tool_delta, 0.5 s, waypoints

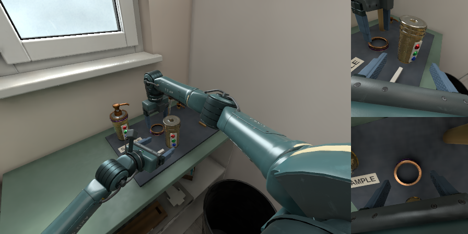R -85 436 568, 0 100 1, 74 0 68, 88. L -58 413 392, 49 34 80, 85 0 -52, 95. Base. Head -31 36. Camera 500, 0 59 81, 100 0 0

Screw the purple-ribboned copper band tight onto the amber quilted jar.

R500496539499499500496 L500500500 B500500500
